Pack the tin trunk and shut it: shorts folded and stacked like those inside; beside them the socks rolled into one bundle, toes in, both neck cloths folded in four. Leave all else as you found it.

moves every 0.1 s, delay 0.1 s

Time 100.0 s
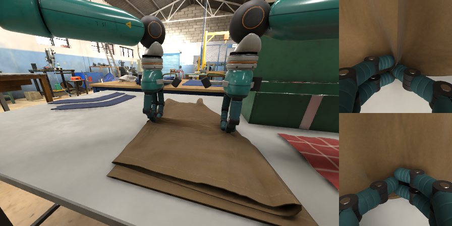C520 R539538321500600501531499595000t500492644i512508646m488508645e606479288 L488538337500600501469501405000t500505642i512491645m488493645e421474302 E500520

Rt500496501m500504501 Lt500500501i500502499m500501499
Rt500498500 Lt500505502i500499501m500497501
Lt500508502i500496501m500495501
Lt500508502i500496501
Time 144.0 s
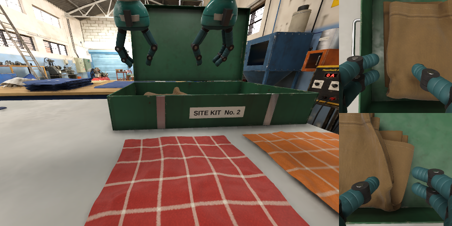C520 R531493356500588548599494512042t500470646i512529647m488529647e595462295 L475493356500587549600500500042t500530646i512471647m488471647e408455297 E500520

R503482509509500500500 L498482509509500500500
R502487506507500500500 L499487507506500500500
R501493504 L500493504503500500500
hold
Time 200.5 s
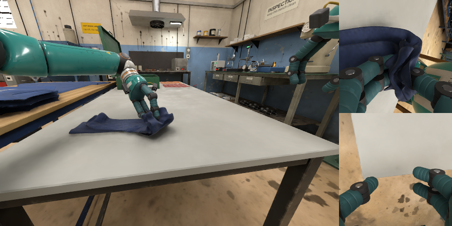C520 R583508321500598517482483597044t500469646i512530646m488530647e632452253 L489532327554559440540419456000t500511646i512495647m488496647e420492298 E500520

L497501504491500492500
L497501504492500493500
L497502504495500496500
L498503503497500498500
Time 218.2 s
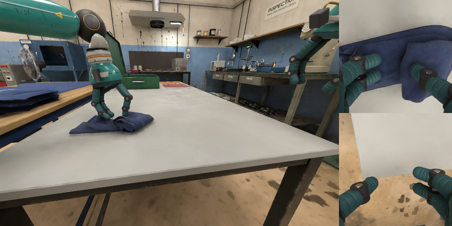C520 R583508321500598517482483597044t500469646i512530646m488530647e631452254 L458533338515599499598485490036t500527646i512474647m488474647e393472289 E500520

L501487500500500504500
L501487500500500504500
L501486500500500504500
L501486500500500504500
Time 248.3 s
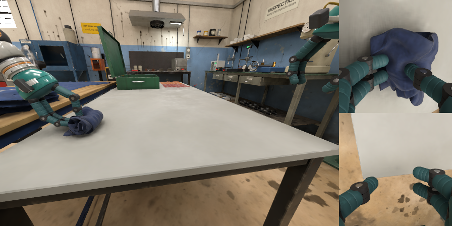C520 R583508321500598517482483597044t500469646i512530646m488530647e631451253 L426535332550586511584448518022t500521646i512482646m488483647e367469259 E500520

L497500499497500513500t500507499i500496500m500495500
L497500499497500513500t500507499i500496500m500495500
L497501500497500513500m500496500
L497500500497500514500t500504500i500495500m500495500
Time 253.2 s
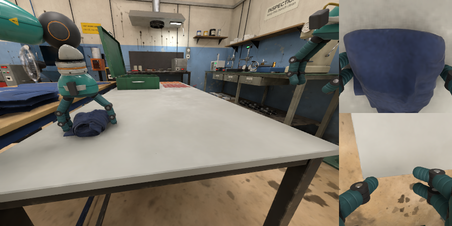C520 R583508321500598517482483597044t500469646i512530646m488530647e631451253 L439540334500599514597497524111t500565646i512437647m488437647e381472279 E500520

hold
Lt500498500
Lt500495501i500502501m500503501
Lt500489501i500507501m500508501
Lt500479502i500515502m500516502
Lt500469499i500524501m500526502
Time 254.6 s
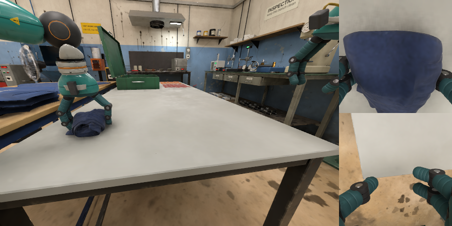C520 R583508321500598517482483597044t500469646i512530646m488530647e631451253 L439539334499599514597497524088t500553646i512447648m488449647e381472279 E500520

Lm500492499
hold
Lm500496500
hold
Lt500498500i500499500m500500501
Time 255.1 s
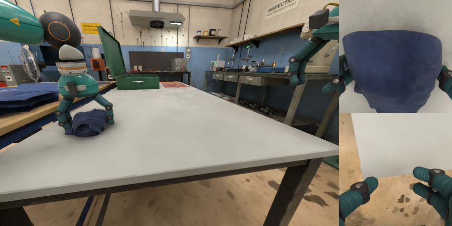C520 R583508321500598517482483597044t500469646i512530646m488530647e631451253 L439540334500599514597497524099t500558646i512444647m488440646e381472279 E500520

Lt500493500i500503500m500506501
Lt500485500i500509500m500513501
Lt500477499i500517500m500520501
Lt500480499m500519501
Lt500490499i500508500m500514500
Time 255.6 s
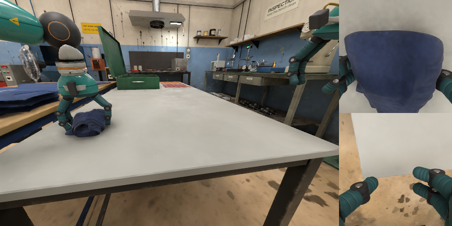C520 R583508321500598517482483597044t500469646i512530646m488530647e631451253 L439540334499599514597497524077t500543646i512452647m488447647e381472279 E500520

Lt500499500i500502500m500507500
Lt500506500i500497500m500502500
Lt500514501i500493500m500496501
Lt500516500i500490499m500493500
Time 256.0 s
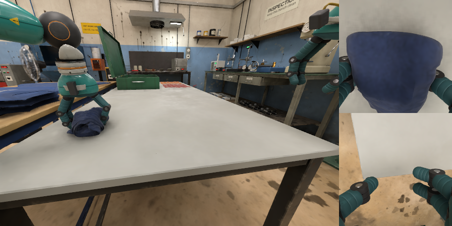C520 R583508321500598517482483597044t500469646i512530646m488530647e631451253 L439540334499599514597497524062t500536645i512459647m488456647e381472279 E500520

Lt500513500m500493500
Lm500492500
Li500498500m500493500
Lt500501500m500493500
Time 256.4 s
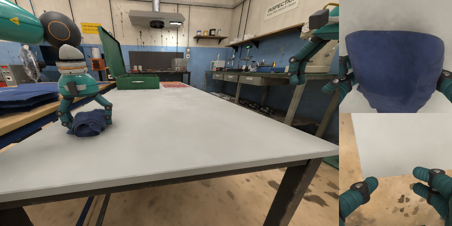C520 R583508321500598517482483597044t500469646i512530646m488530647e631451253 L439540334500599514597497524084t500552646i512449646m488452647e381472279 E500520

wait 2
Lt500498500m500498500
Lt500492500i500506500m500505500
Lt500485499i500511500m500511500
Lt500480498i500515500m500516500
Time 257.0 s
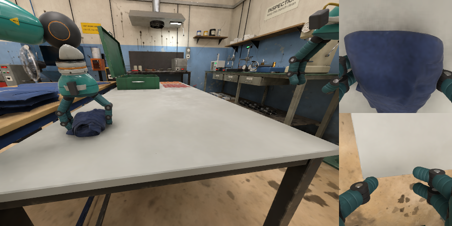C520 R583508321500598517482483597044t500469646i512530646m488530647e631451253 L439540334500599514597497524084t500550646i512450646m488448646e381472279 E500520

Lt500479497i500517499m500520499
Lt500479496i500519498m500523498
Lt500486497m500517498
Lt500499500i500503500m500505500
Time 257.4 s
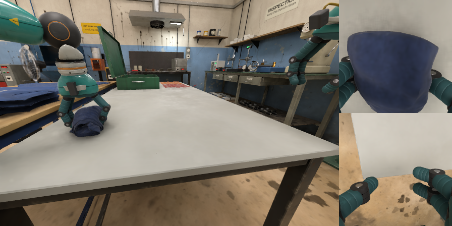C520 R583508321500598517482483597044t500469646i512530646m488530647e631451253 L439540334500599514597497524042t500526643i512468646m488466645e381472279 E500520

Lt500515503i500490501m500491501
Lt500522504i500484502m500484502
Lt500519503i500486501m500484502
Lt500511501m500486501
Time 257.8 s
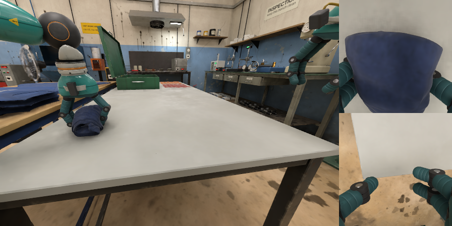C520 R583508321500598517482483597044t500469646i512530646m488530647e631451253 L439540334500599514597497524050t500534645i512465646m488467645e381472279 E500520

Lt500504500m500488501
hold
Li500501500m500498501
Lt500492499i500506500m500507500
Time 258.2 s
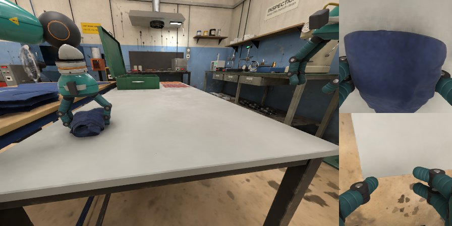C520 R583508321500598517482483597044t500469646i512530646m488530647e631451253 L439539334500599514597497524070t500544646i512457647m488456647e381472279 E500520

Lt500484498i500513499m500515499
Lt500476495i500518497m500521497
Lt500481496i500516497m500520497
Lt500489498i500511498m500513498
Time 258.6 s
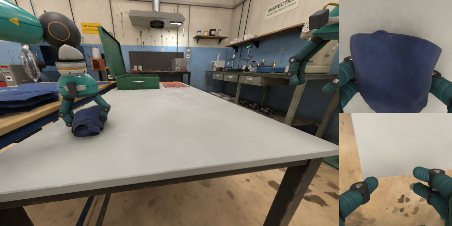C520 R583508321500598517482483597044t500469646i512530646m488530647e631451253 L439540334500599514597497524037t500525643i512471645m488471645e381472279 E500520

Lt500497501i500506500m500506500
Lt500502502i500502501m500502501
Lt500504502i500499502m500499502
Lt500509502i500493502m500493502
Lt500513502i500488502m500488502
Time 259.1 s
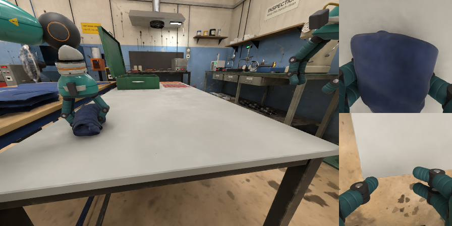C520 R583508321500598517482483597044t500469646i512530646m488530647e631451253 L439540334500599514597496524027t500522644i512477645m488478645e381472279 E500520

Lt500512501i500488500m500487501
Li500492500m500487501
Lt500504500m500489501
Lm500490501
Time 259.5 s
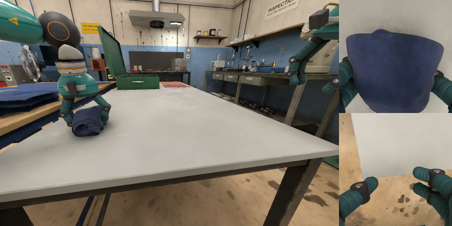C520 R583508321500598517482483597044t500469646i512530646m488530647e631451253 L439540334500599514597497524051t500535645i512465647m488468646e381472279 E500520

hold
Lm500493500
hold
hold
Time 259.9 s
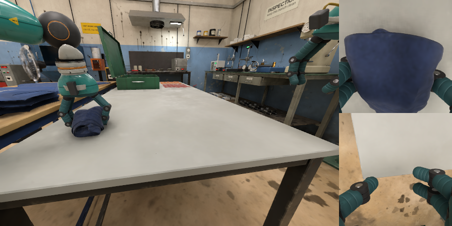C520 R583508321500598517482483597044t500469646i512530646m488530647e631451253 L439540334500599514597497524057t500537645i512464647m488462646e381472279 E500520

Lm500498501
Lt500499500i500501500m500496501
Lm500500501
Lt500493499i500506499m500505500
Lt500487497i500510498m500510499
Lt500485497i500511498m500512499
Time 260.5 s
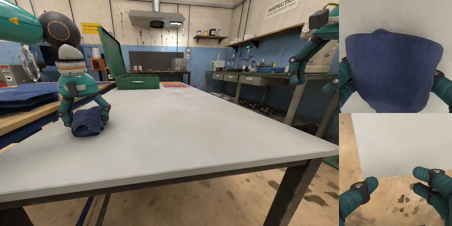C520 R583508321500598517482483597044t500469646i512530646m488530647e631451253 L439540334500599514597497524052t500533645i512467646m488461646e381472279 E500520

Lt500484496i500513498m500515498
Lt500491499i500509499m500510499
Lt500496501i500506500
Lt500500502i500502501m500502501
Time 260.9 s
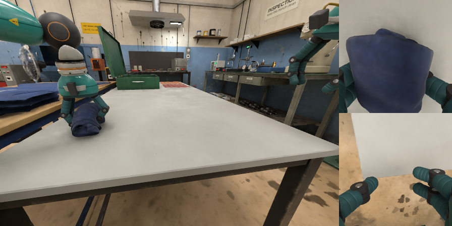C520 R583508321500598517482483597044t500469646i512530646m488530647e631451253 L439540334500599514597497524023t500518642i512479644m488476645e381472279 E500520

Lt500502501i500500501
L500500500t500505501i500497501m500499501
Lt500508502i500494501m500497501
Lt500508502i500494501
Lt500506501m500496501
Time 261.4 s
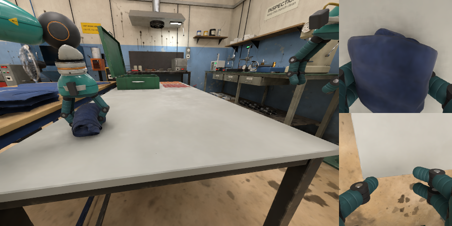C520 R583508321500598517482483597044t500469646i512530646m488530647e631451253 L439540334500599514597497524032t500525645i512476646m488476646e381472279 E500520

Lt500500501i500500501m500498501
Lt500496500i500502500m500500501
Lt500491498i500506499m500504500
Lt500487496i500510497m500508498
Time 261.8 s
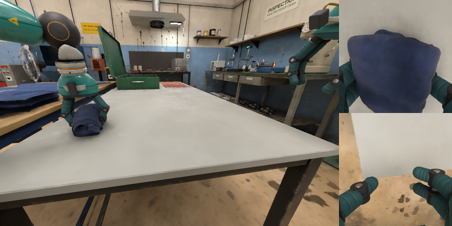C520 R583508321500598517482483597044t500469646i512530646m488530647e631451253 L439540334500599514597497524033t500525646i512475647m488476646e381472279 E500520

Lt500491497i500507498m500507499
Lt500493498i500507499m500507499
Lt500497500i500504500m500504500
L500497500t500493498i500507499m500507499
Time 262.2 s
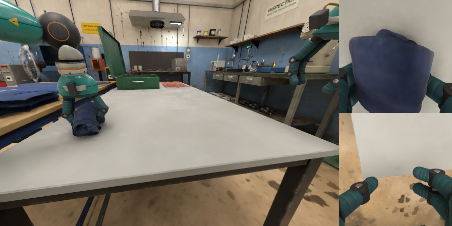C520 R583508321500598517482483597044t500469646i512530646m488530647e631451253 L439540334500599514597497524017t500516643i512482645m488482645e381472279 E500520

L500492500
L500486500t500494499
L500482500t500500501i500501500m500501500
L500479500t500502502i500499501m500499501
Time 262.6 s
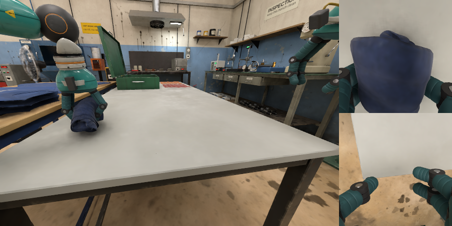C520 R583508321500598517482483597044t500469646i512530646m488530647e631451253 L439536334500599514597496524012t500514643i512485645m488485645e381471279 E500520

L500479500t500501501
L500482500t500499500i500501500m500501500
L500486500m500501500
L501491500t500499500i500501500
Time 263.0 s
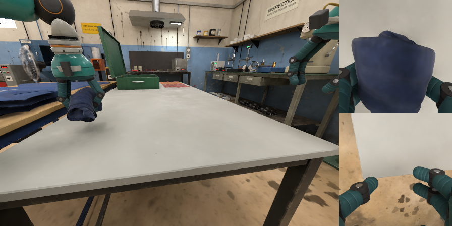C520 R583508321500598517482483597044t500469646i512530646m488530647e631451253 L439528334500599514597497524016t500517645i512483646m488483646e381467278 E500520

hold
L500500500m500501500
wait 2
Li500501500
Lt500499500
L499500500
hold
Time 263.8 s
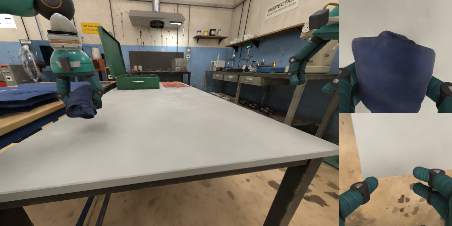C520 R583508321500598517482483597044t500469646i512530646m488530647e631451253 L439526334500599514597497524017t500517645i512483647m488483647e381466278 E500520

hold
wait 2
L504493500500501500500
L508485500500502500500
L514476500500504500500e507489507
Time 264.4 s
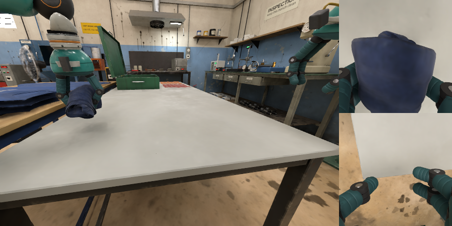C520 R583508321500598517482483597044t500469646i512530646m488530647e631451253 L439525334500599514597497524017t500517646i512483647m488483647e381466279 E500520

L518471500500505501500e512487511
L521470501500505501500e513488512
L523472501499505501500
L526479500499505501500
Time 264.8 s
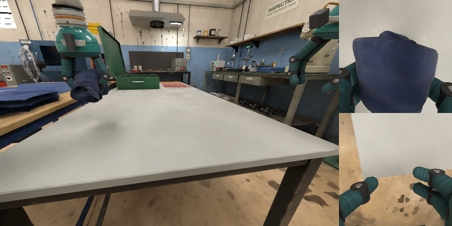C520 R583508321500598517482483597044t500469646i512530646m488530647e631451253 L446513334500599515598497517017t500517646i512483647m488483647e385461283 E500520

L530481502500505500500
L533487502500504500500
L535489502500504501500
L535490502500504501500
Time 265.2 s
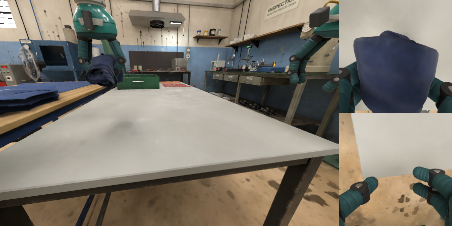C520 R583508321500598517482483597044t500469646i512530646m488530647e631451253 L459505335500599514599498510017t500517646i512483647m488483647e394458290 E500520

L536490502500504500500
L535490502500504500500
L534490502501504501500
L529492501501503501500
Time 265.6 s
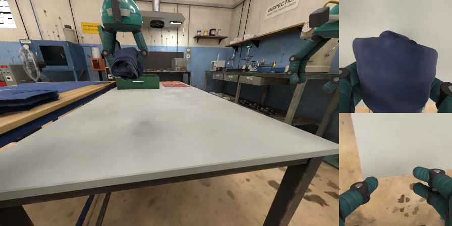C520 R583508321500599517482483597044t500469646i512530646m488530647e631451253 L474500335500599513600499504017t500517646i512483647m488483647e407456297 E500520

L521494501500502500500
L510497501
hold
L500500500
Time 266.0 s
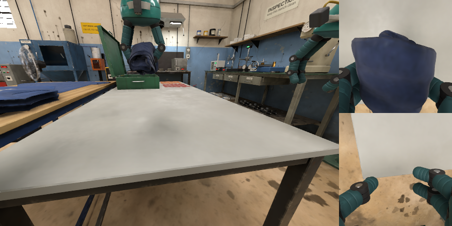C520 R583508321500598517482483597044t500469646i512530646m488530647e631451253 L483498336500599514600500501017t500517646i512483647m488483647e415455300 E500520

hold
hold
L500500500500501500500
hold
hold
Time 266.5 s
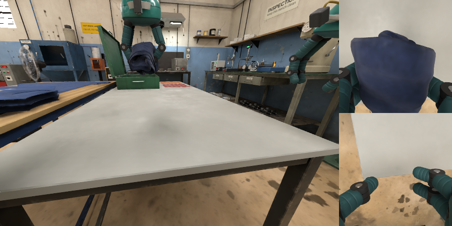C520 R583508321500598517482483597044t500469646i512530646m488530647e631451253 L483498336500599514600500500017t500517646i512483647m488483647e415455300 E500520

B500499500
B500497500
B500496501
B500495501
B501494501
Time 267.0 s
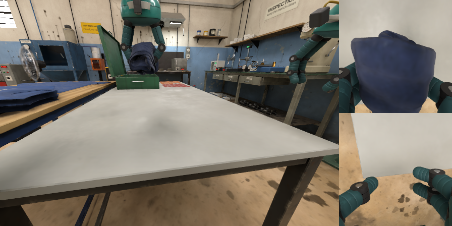C520 R583508321500598517482483597044t500469646i512530646m488530647e631451253 L483498336500599514600500500017t500517646i512483647m488483647e415455300 E500520

B501492501
B501491501
B500490501
B500490502
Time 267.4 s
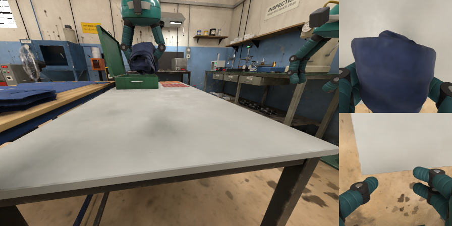C520 R583508321500599517482483597044t500469646i512530646m488530647e631451253 L483498336500599514600500500017t500517646i512483647m488483647e415455300 E500520

B501490502
B501490502
B501490501
B501490501
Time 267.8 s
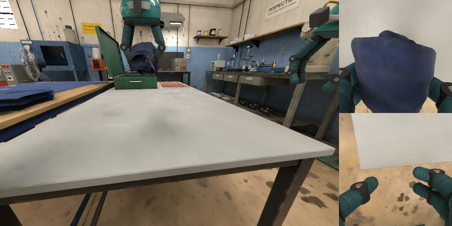C520 R583508321500598517482483597044t500469646i512530646m488530647e631451253 L483498336500599514600500500017t500517646i512483647m488483647e415455300 E500520

B501491501
B500492502
B500493501
B500494501
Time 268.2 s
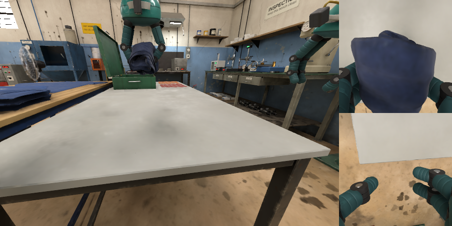C520 R583508321500599517482483597044t500469646i512530646m488530647e631451253 L483498336500599514600500500017t500517646i512483647m488483647e415455300 E500520

B500495501
hold
B501499500
hold
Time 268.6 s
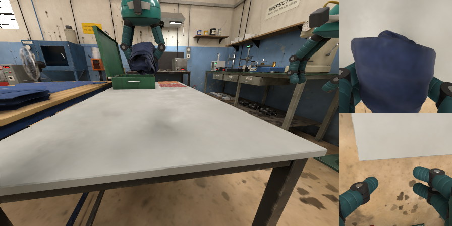C520 R583508321500598517482483597044t500469646i512530646m488530647e631451253 L483498336500599514600500500017t500517646i512483647m488483647e415455300 E500520

B500498500
B500496500
B500495501
B500494501
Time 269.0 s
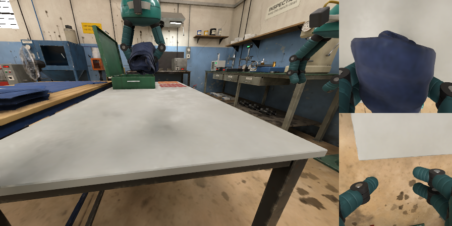C520 R583508321500598517482483597044t500469646i512530646m488530647e632451253 L483498336500599514600500500017t500517646i512483647m488483647e416455300 E500520

B500493501
B501492501
B501491502
B501490502
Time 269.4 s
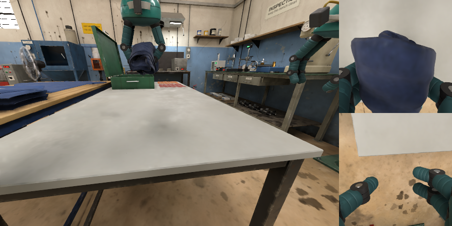C520 R583508321500598517482483597044t500469646i512530646m488530647e631451253 L483498336500599514600500500017t500517646i512483647m488483647e415455300 E500520

B501490501
B500490501
B500490502
B501490502
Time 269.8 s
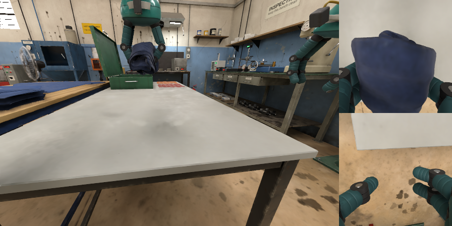C520 R583508321500599517482483597044t500469646i512530646m488530647e631451253 L483498336500599514600500500017t500517646i512483647m488483647e415455300 E500520

B501491501
B501491501
B500492501
B500494501
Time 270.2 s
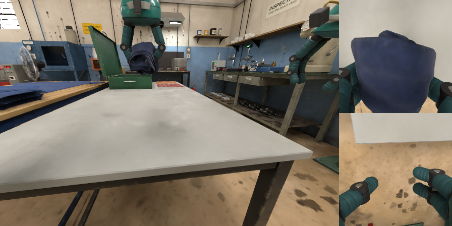C520 R583508321500599517482483597044t500469646i512530646m488530647e631451253 L483498336500599514600500500017t500517646i512483647m488483647e415455300 E500520

B500496501
B500497501
B500498500
hold
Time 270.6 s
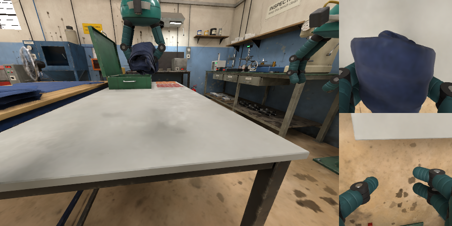C520 R583508321500598517482483597044t500469646i512530646m488530647e631451253 L483498336500599514600500500017t500517646i512483647m488483647e415455300 E500520

B501498500
B501497501
B500496501
B500494501
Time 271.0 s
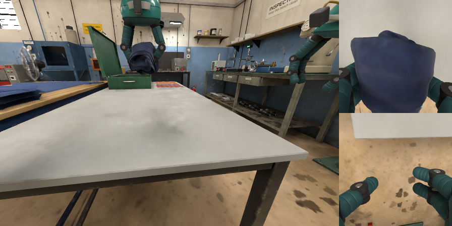C520 R583508321500598517482483597044t500469646i512530646m488530647e632451253 L483498336500599514600500500017t500517646i512483647m488483647e416455300 E500520

B500493501
B501492501
B501491501
B501490501
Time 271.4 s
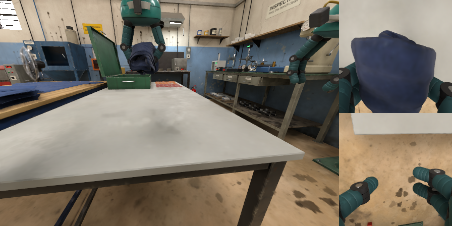C520 R583508321500598517482483597044t500469646i512530646m488530647e631451253 L483498336500599514600500500017t500517646i512483647m488483647e415455300 E500520

B500490502
B500489502
B501489502
B501490501
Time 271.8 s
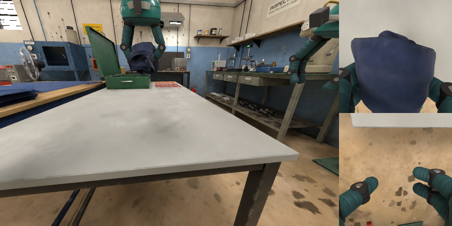C520 R583508321500598517482483597044t500469646i512530646m488530647e631451253 L483498336500599514600500500017t500517646i512483647m488483647e415455300 E500520

B501491501
B500492501
B500493501
B500494501
